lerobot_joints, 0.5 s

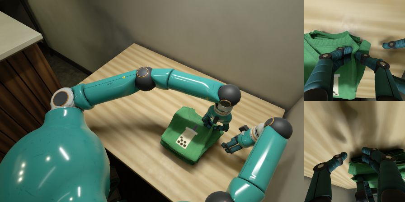R joints 121 49 -67 49 109 -97 -163, 658 -139 858, -13 34 -93, -97 -24 5, 35, tips 0 -26 146, 12 26 147, -12 26 146. L joints 139 21 -82 45 -82 96 -8, 623 -57 891, 9 7 -99, 47 -88 -2, 6, tips 0 10 142, 12 -12 144, -12 -13 144. Torso joints 296. Base. Camera 227 -321 1578, 25 57 -78, 91 -42 -2
{"right_j1.pos": 120.6, "right_j2.pos": 48.6, "right_j3.pos": -66.7, "right_j4.pos": 48.7, "right_j5.pos": 108.5, "right_j6.pos": -96.8, "right_j7.pos": -163.2, "right_grip.pos": 28, "right_thumb_x.pos": 0.0, "right_thumb_y.pos": -26.4, "right_thumb_z.pos": 145.8, "right_index_x.pos": 11.5, "right_index_y.pos": 25.8, "right_index_z.pos": 146.6, "right_middle_x.pos": -11.5, "right_middle_y.pos": 25.9, "right_middle_z.pos": 146.5, "left_j1.pos": 138.7, "left_j2.pos": 20.7, "left_j3.pos": -82.2, "left_j4.pos": 44.6, "left_j5.pos": -81.7, "left_j6.pos": 96.3, "left_j7.pos": -8.1, "left_grip.pos": 4, "left_thumb_x.pos": 0.0, "left_thumb_y.pos": 10.0, "left_thumb_z.pos": 142.2, "left_index_x.pos": 11.5, "left_index_y.pos": -12.0, "left_index_z.pos": 144.4, "left_middle_x.pos": -11.5, "left_middle_y.pos": -13.4, "left_middle_z.pos": 144.4, "t1.pos": 295.7, "forward.pos": 0.0, "left.pos": 0.0, "turn_left.pos": 0.0}

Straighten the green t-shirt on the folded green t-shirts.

{"right_j1.pos": 120.6, "right_j2.pos": 48.6, "right_j3.pos": -66.7, "right_j4.pos": 48.6, "right_j5.pos": 108.5, "right_j6.pos": -96.8, "right_j7.pos": -163.2, "right_grip.pos": 28, "right_thumb_x.pos": 0.0, "right_thumb_y.pos": -26.2, "right_thumb_z.pos": 145.8, "right_index_x.pos": 11.5, "right_index_y.pos": 26.3, "right_index_z.pos": 146.6, "right_middle_x.pos": -11.5, "right_middle_y.pos": 26.4, "right_middle_z.pos": 146.4, "left_j1.pos": 138.7, "left_j2.pos": 21.0, "left_j3.pos": -82.2, "left_j4.pos": 45.0, "left_j5.pos": -81.7, "left_j6.pos": 96.3, "left_j7.pos": -8.0, "left_grip.pos": 0, "left_thumb_x.pos": 0.0, "left_thumb_y.pos": 2.8, "left_thumb_z.pos": 141.7, "left_index_x.pos": 11.5, "left_index_y.pos": -4.4, "left_index_z.pos": 143.8, "left_middle_x.pos": -11.5, "left_middle_y.pos": -6.4, "left_middle_z.pos": 143.6, "t1.pos": 295.7, "forward.pos": 0.0, "left.pos": 0.0, "turn_left.pos": 0.0}
